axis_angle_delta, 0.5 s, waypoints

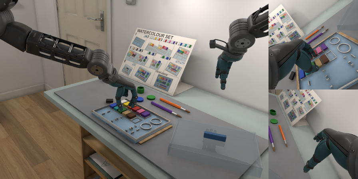R 286 -309 179, -1 0 -100, 99 14 -1, 96, tips 15 -12 123, 21 106 124, 4 106 125, -13 107 122. L 180 33 58, -2 -4 -100, -84 54 -1, 36, tips 15 -21 124, 24 -72 126, 6 -72 125, -11 -42 58. Base. Camera -618 -257 507, 87 28 -41, 32 -95 3

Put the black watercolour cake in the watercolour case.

right position: 0.0 0.0 0.0
left position: 8.0 10.5 -0.4; rotation: 0.07 -0.04 -1.00 34.6; gripper: 3.6; thumb: 0.0 0.0 0.0; index: 0.0 -0.1 0.0; middle: 0.0 -0.1 0.1; ring: 0.1 0.2 0.8
base: 0.0 0.0 0.0
